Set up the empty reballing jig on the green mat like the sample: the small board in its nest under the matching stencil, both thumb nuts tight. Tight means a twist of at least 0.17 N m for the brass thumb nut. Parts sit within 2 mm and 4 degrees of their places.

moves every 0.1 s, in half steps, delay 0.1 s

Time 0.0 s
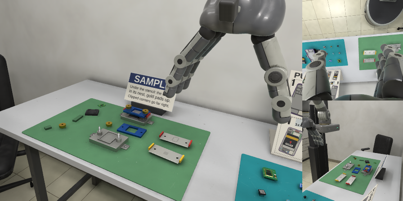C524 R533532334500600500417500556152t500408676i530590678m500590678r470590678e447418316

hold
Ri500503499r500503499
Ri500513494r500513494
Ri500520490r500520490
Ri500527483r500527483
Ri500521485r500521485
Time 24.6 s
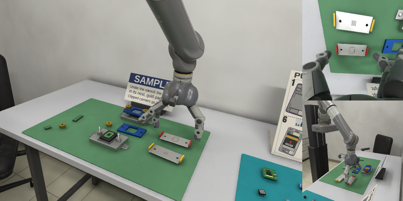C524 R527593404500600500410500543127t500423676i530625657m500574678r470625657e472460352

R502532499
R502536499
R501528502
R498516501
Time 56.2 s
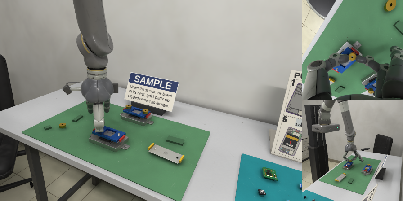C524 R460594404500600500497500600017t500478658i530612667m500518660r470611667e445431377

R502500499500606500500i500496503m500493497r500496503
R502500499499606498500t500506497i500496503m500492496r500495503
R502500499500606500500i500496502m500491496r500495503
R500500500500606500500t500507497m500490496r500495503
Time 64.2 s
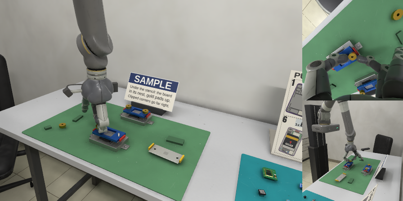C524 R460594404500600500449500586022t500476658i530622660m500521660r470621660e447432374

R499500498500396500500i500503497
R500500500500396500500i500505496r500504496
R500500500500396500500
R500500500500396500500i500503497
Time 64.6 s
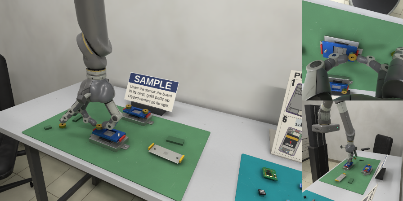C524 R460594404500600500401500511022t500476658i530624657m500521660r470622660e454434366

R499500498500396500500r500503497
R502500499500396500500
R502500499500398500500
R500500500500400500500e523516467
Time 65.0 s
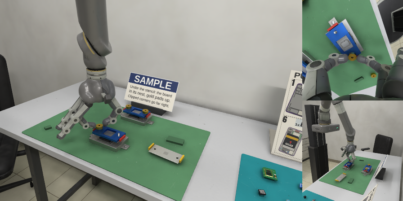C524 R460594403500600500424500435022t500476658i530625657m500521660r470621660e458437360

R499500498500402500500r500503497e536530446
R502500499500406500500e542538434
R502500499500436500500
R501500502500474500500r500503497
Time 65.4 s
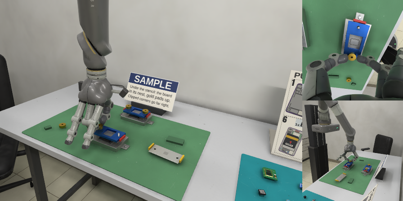C524 R461594403500600500479500402022t500476658i530625657m500521660r470620661e465443349

hold
Rr500503497
Rr500503497
Rr500503497
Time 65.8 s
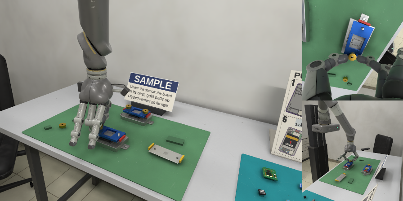C524 R461594403500600500482500402022t500476658i530625657m500521660r470619662e465443349

Rt500505499m500495500r500506494
R500500500500504500500
R500500500500506500500t500505500m500495500e504504492
R499500498500510500500t500500499i500499501m500498499e504504492
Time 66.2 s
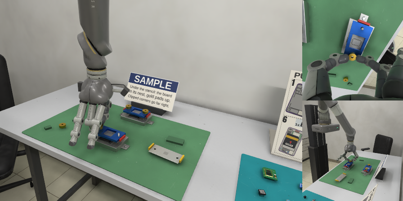C524 R460594404500600500479500402017t500478658i530625657m500519661r470618662e465443349

R499502498500522500500t500502498i500496504m500495497r500504496e501500497
R499502498500554500500i500493506r500502498e494494509
R499502498500582500500t500504498m500494498r500501499e476474539
R498502501500598500500i500495504r500501500e455458572
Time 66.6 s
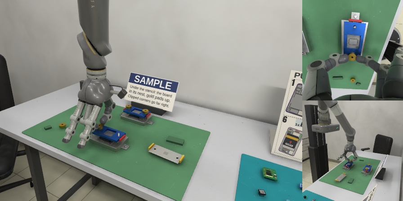C524 R460594403500600500444500417017t500477658i530619662m500518660r470616664e463441352

R498500501500606500500t500505498i500494505m500493497r500499500e446458581
R499500503500606500500t500506498i500493505m500492497r500499501
R501502502500606500500t500506497i500495504r500494504
R501502502500606500500i500497502m500491496r500493505
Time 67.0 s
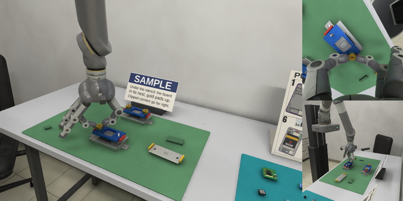C524 R460594403500600500401500486017t500478658i530612667m500518660r470616665e454434365

R501502502500606500500t500507497i500497502m500490495r500496503
R501502502500606500500
R501502502498606501500t500508496i500496503m500488494r500503498
R501502502498608501500i500495503
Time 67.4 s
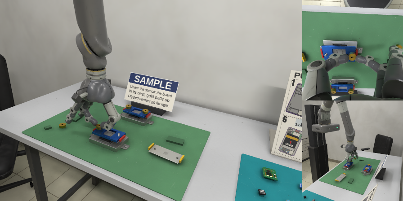C524 R460594404500600501416500555017t500478658i530610669m500518660r470610669e450433370

R503502501500608500500
R503502501500606500500i500499500r500499500
R503502501500606500500i500497501
R503502501500606500500i500496502
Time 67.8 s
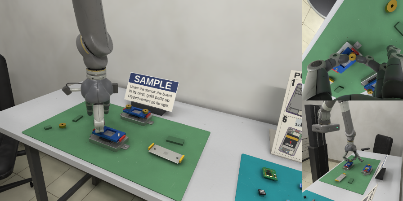C524 R460594404500600500484500599017t500478658i530605672m500518660r470606672e445432376

R504502499500606500500i500494503
R504502499498606501500i500494503
R503502498498606501500
R503502498500608500500i500496502
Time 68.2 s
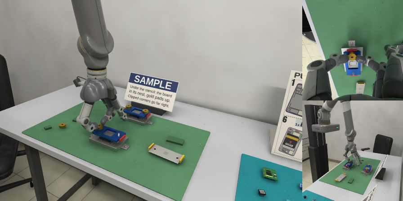C524 R460594404500600500562500578017t500478658i530598675m500518660r470602674e441431381

R503502498500602500500
R503502498500564500500
R502502499499522498500
hold
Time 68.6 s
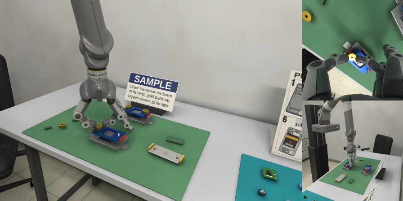C524 R461594404500600500596500528017t500478658i530596676m500518660r470602674e437431386

hold
R502502499501496502500t500506497i500499500m500490496r500506497
R502502499501492502500t500502499m500496499r500502499
R502502499500482500500t500499500i500501500m500501500r500499500
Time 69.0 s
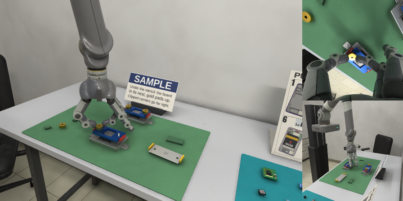C524 R461594404500600500595500530017t500477658i530595676m500518660r470605672e437431385

R501502497500466500500t500498500i500501500m500503500
R501502497500436500500t500498500r500498501
R499502498500408500500r500497502
R498500501500396500500i500505497m500502500r500501500
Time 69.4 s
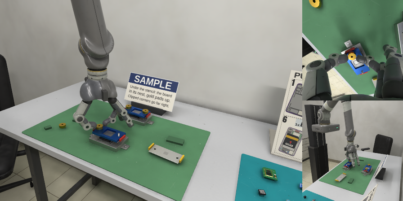C524 R461595404500600500572500570021t500476658i530596676m500520660r470602674e440431383

R498500501500394500500i500512493r500509494
R498500501500396500500t500501500i500517490r500512492
R499500498500396500500i500516490r500515489
R499500498500396500500i500515489r500513491
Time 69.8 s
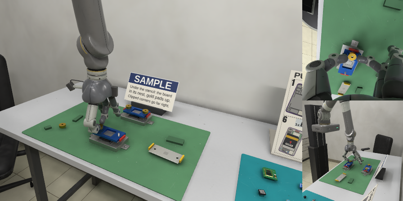C524 R460595404500600500508500600023t500476658i530610668m500522660r470608670e443431379

R499500498500398500500i500511491
R500500500500396500500i500508494r500505496
R498500501500396500500r500507494
R500500500500396500500i500502498
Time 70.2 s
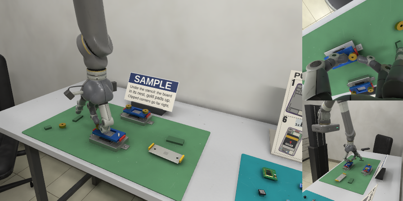C524 R460595404500600500426500567022t500476658i530624657m500522660r470620661e449433372

R499500498500396500500r500504496
R499500498500396500500
R500500500500398500500r500502498
R500500500500398500500r500503497
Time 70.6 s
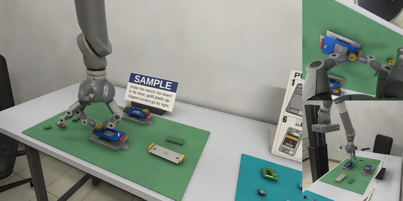C524 R460595404500600500400500492022t500476658i530624657m500522660r470621660e454435365

R502500499500404500500
R502500499500442500500r500504496
R500500500500482500500
Rr500503497
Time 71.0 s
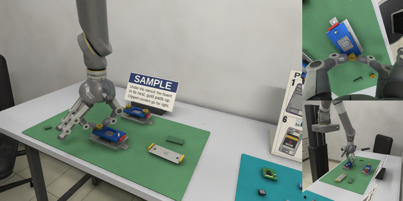C524 R460595403500600500415500448022t500476658i530624657m500522660r470621660e457436362

hold
Rt500504500m500496500
R500500500502502499500t500505500m500495500r500504496
R500500500500504500500m500495500
R499500498500506500500t500501499i500500501m500496498r500504496
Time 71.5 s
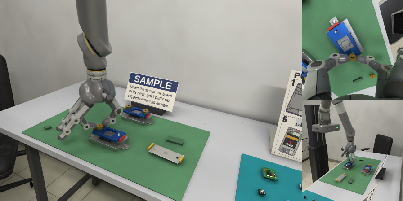C524 R460595403500600500414500449018t500478658i530624657m500519661r470620661e457436362

R500500500500508500500t500502498i500497503m500495497r500503498
R500500500500516500500i500495505r500502498
R500500500500530500500t500503498i500494505m500495498r500501499
R500500500500554500500i500496503r500499501
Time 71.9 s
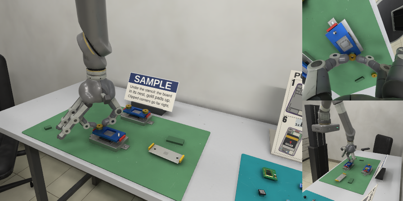C524 R460595403500600500409500458017t500478658i530622660m500518660r470621660e456435363

R500500500500578500500i500499501r500496503
R499500503500588500500i500498501r500497502
R499500503500590500500
R501500502500590500500t500504498i500498501m500494498r500498502
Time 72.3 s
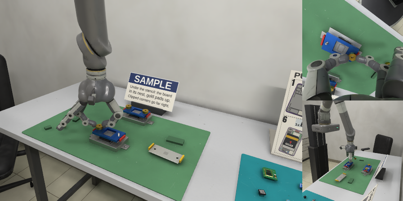C524 R460595404500600500401500517017t500478658i530617663m500518660r470618663e452433368

R501500502500588500500t500505498i500498502m500493497r500497503
R501500502500588500500
R501500502500588500500t500506497i500496503m500492496r500501499
R501500502500582500500
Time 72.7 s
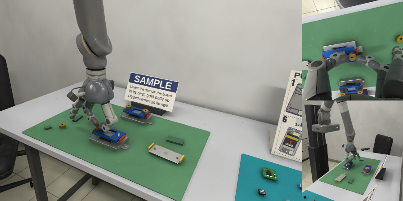C524 R460595404500600500429500570017t500479658i530616664m500518660r470616665e449432372

R503500501500574500500t500507497m500490496r500501499
R503500501500564500500i500497502m500489495
R503502501500558500500
R503502501500554500500t500508496i500497502m500488494r500502499
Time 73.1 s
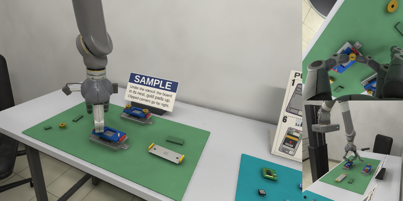C524 R460594404500600500479500598017t500479658i530612667m500518660r470614666e445431377

R503502501500550500500t500509495i500497502m500487493
R503502501500546500500
R500502500500542500500i500497502m500485493r500499500
R500502500500538500500t500510494i500497502m500484492r500498502
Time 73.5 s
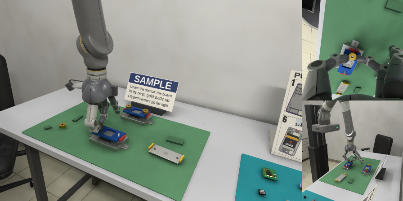C524 R460594404500600500523500597017t500478658i530609669m500519660r470615665e442431380

R500502500500536500500t500511494r500496503
R500502500500534500500i500498501m500483492r500494504
R498502501498530501500t500512494i500498501m500482491r500497502
R498502501498516501500t500512493i500498501m500482490r500498501
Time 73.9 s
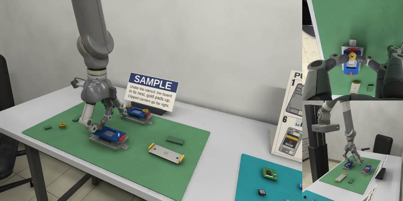C524 R461594404500600500548500588017t500478658i530605671m500518660r470610669e441431381

R498502501500504500500t500513493i500497501m500481490r500497502
hold
Rt500514492i500496502m500480489r500496502
R497502502500504500500
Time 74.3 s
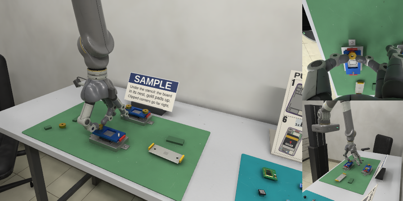C524 R461594404500600500552500585016t500478658i530602673m500518660r470607671e441431381

R497502502500524500500i500497502m500479488r500497502
R498502501500544500500t500515491i500497502m500478487r500495503
R498502501500548500500
R498502501500542500500t500516491i500497501r500497501
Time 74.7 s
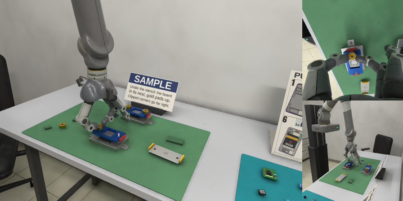C524 R461594404500600500570500571016t500478658i530598675m500518660r470602674e439431383

R498502501501524502500
Ri500498501r500498501
R498502501500502500500r500496502
hold
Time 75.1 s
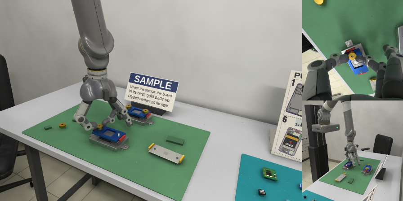C524 R461594404500600500580500560016t500478658i530596676m500518660r470599675e439431383

hold
R498502501500522500500
R498502501500542500500
R498502501500546500500
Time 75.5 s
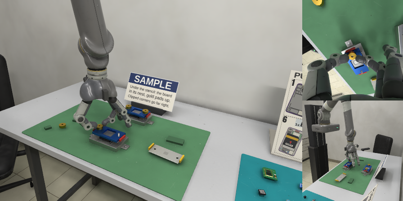C524 R461594404500600500584500554016t500478658i530595676m500518660r470596676e439431384

R499502503500540500500
R500502500500524500500
hold
hold
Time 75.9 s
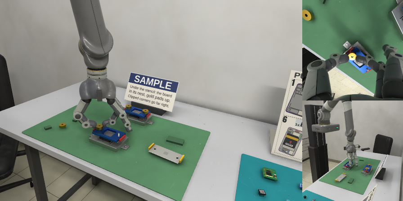C524 R461594404500600500596500529017t500478659i530595676m500518660r470596676e437431385

R500502500500502500500t500512493m500482490r500499500
Rt500504498m500494497
Rt500499500m500501500r500501500
Rt500498500m500502500r500501500
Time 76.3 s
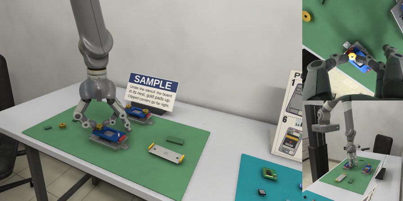C524 R461594404500600500596500528017t500478659i530595676m500518660r470595676e437431385

Rt500496500m500504500
R498500501t500495500m500505500
Ri500514492m500505500r500514492
Rt500498499i500522487m500503500r500517490
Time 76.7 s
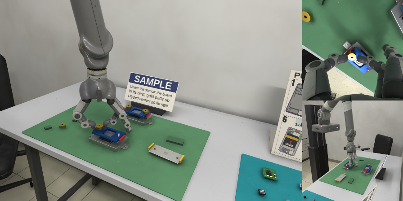C524 R461594404500600500596500528025t500474659i530596676m500522660r470597676e437431386

Ri500522486r500516490
Ri500515489r500515489
Rt500501500i500509493r500512491
Rr500509493
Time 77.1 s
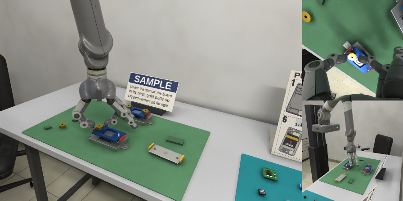C524 R461594404500600500596500528028t500473658i530620661m500524660r470618663e437431386

R498498501i500503497
R489488505500496500500
R472480509500492500500
R442486521500484500500r500500499
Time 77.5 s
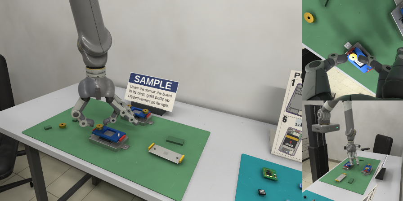C524 R458592405500600500595500531027t500474658i530624657m500524660r470624657e434429386

R412500531500474500500
R396510540500470500500r500502498
R390514542500470500500
R401518536498472501500
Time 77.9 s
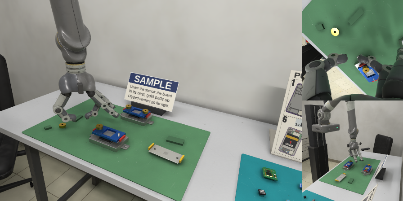C524 R436593413500600500586500551027t500474658i530624657m500524660r470622659e422428395

R417520531498476501500
R444522521500484500500
R467522513500490500500
R486514505
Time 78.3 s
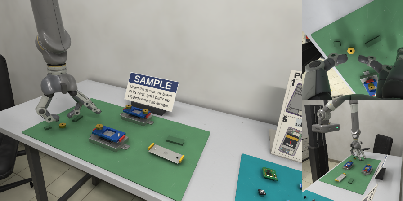C524 R423598418500600499578500562027t500474658i530624657m500524660r470623658e413432402

hold
hold
hold
hold
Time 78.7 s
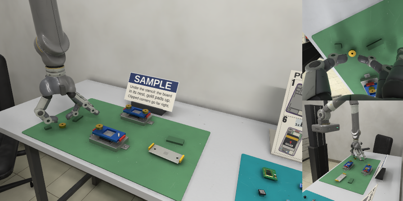C524 R422599418500600499578500562027t500474658i530624657m500524660r470623658e413432403

R500512500
R500522500
R500524500
R500518500
R499510498
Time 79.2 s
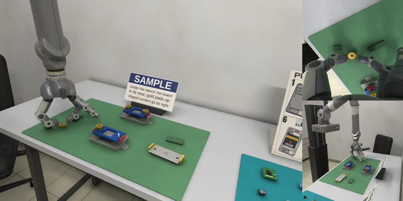C524 R422603418500600499578500562027t500474658i530624657m500524660r470623658e415437405

hold
hold
Rt500504500m500495500r500501498
Rt500505500
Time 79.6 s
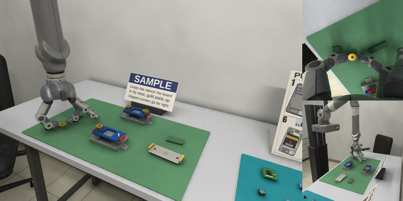C524 R422604418500600500578500562026t500475658i530624657m500523660r470623659e415437405

Rm500495500
Rt500503500m500495500
Rt500503500m500495500
Rt500499500m500498499
Rt500502498i500496504m500494496r500503497
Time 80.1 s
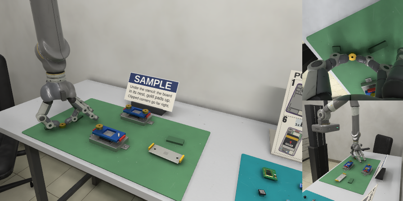C524 R422604418500600500578500562017t500478659i530624657m500518661r470619662e415437405

Rt500505496i500493506m500490494r500499501
R500500500t500506496i500493506m500490494r500495504
R500490500t500508496i500492506m500489495r500494504
R502478499500498500500i500492506r500494505
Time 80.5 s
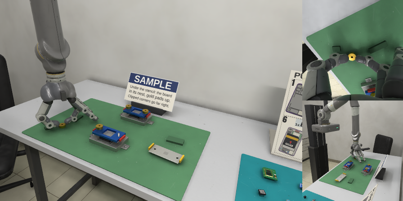C524 R422604418500600499578500562017t500478658i530619662m500517660r470617664e415437405

R511464495500492500500i500492506r500493504
R526456489500484500500i500492505r500492505
R556458479501466502500i500492505r500493504
R582466468501448502500i500492505r500493504
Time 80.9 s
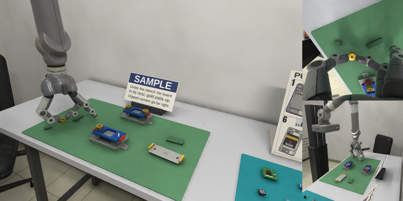C524 R425597417500600500574500567016t500478658i530609669m500517660r470607670e415430400

R598474459500438500500i500492504r500494503
R604478457500434500500
R604480457500434500500i500496502r500496502
R606480456500434500500i500496502r500496502
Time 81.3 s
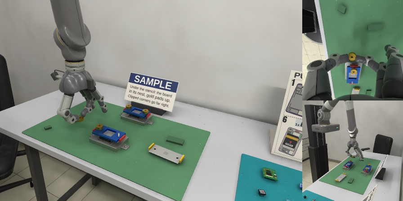C524 R448590408500600500530500595016t500478658i530599675m500517660r470600674e435426381

R603484458500436500500
R599486461499438498500
R587496464499446498500
R570508471500456500500
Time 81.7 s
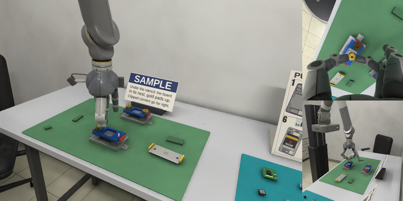C524 R471586398500600500482500598016t500478658i530596676m500517660r470596676e449427364

R542520483500474500500
R517524493500490500500
R503516501
hold
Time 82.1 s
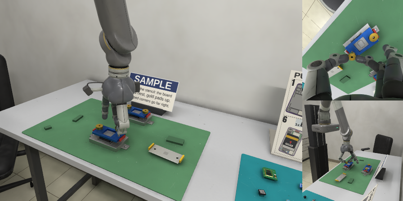C524 R478590395499600500465500594016t500478658i530596676m500517660r470596676e454432360

hold
R497500499
hold
hold
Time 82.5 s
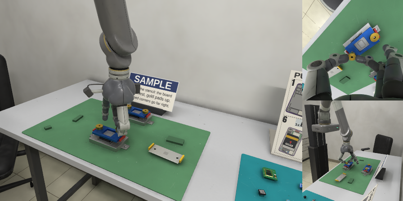C524 R478591395500600500465500594016t500478658i530596676m500517660r470596676e454432361

hold
R499506498
R497510499
R497510499
